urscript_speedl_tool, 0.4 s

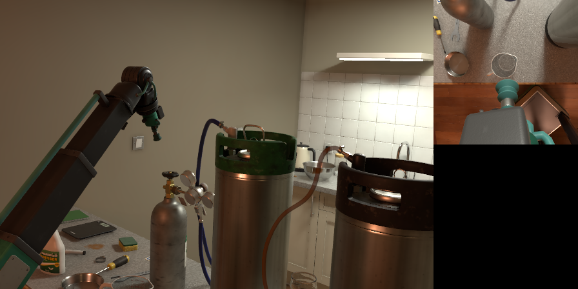R -163 194 1302, 24 88 42, 83 3 -55, 40. Camera 797, 1 15 99, 100 -4 0

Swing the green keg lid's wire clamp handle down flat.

speedl(in_tool([0.062, 0.207, -0.094, -0.07, 0.22, 0.25]), a=5)
rq_move(0)
